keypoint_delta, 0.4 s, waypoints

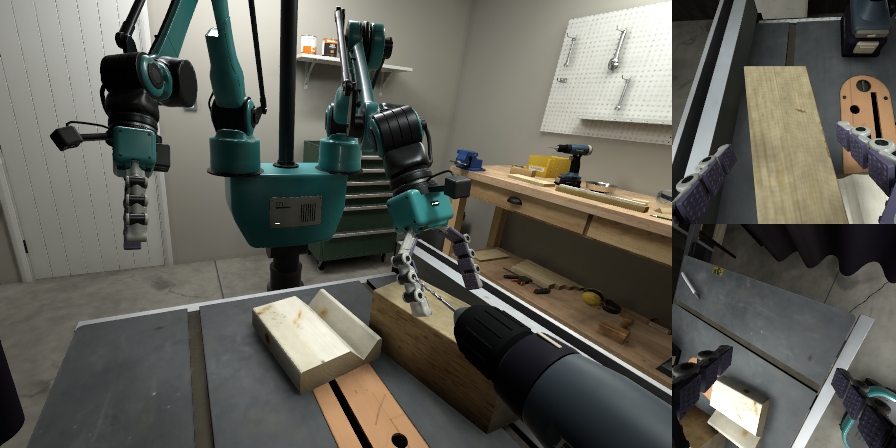R -273 211 442, 14 89 -44, -51 45 73, 116. L 179 248 406, 34 84 -43, -77 -1 -63, 116. Camera 358, 2 34 94, 100 -7 0

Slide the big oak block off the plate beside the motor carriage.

R501500500499500500499500500 L510559484500503501500501501
